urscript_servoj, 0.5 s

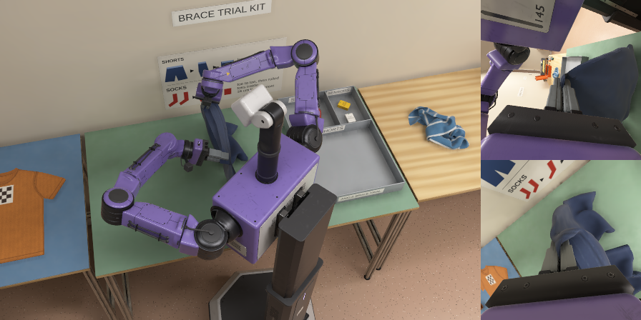R joints 141 47 40 114 75 76 93, 526 -254 309, 33 -13 -94, -82 -53 -22, 8. L joints 100 26 71 105 14 -73 11, 287 -82 333, -75 -59 -31, 24 19 -95, 7. Torso joints 835. Base. Camera -425 744 1770, 37 -47 -80, -78 -62 1
servoj([2.4649, 0.8172, 0.6897, 1.9873, 1.3098, 1.3307, 1.6249]) # right
rq_move(232) # right
servoj([1.7510, 0.4518, 1.2370, 1.8348, 0.2387, -1.2656, 0.1896]) # left
rq_move(237) # left
set_torso([0.835])
set_base([0.000, 0.000, 0.0000])

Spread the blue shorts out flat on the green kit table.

servoj([2.5804, 0.9479, 0.5829, 2.0689, 1.2422, 1.3888, 1.6237]) # right
servoj([1.7355, 0.3302, 1.2572, 1.7425, 0.2667, -1.3357, 0.2070]) # left
rq_move(243) # left
set_base([0.000, 0.000, 0.0592])
